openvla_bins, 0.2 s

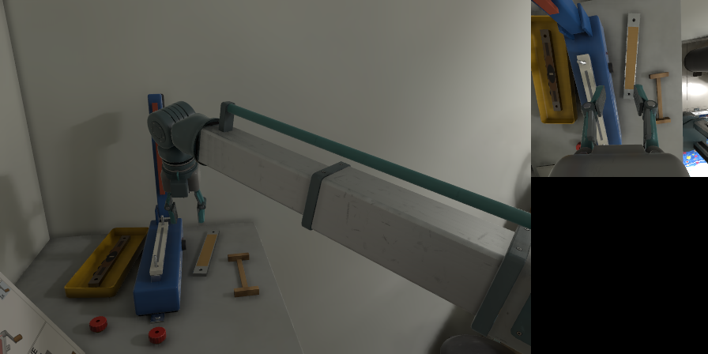R -171 84 834, -1 79 61, 100 -3 6, 46. Base. Camera 458, -1 -95 -30

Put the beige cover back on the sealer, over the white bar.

139 143 142 130 136 131 122 128 128 128
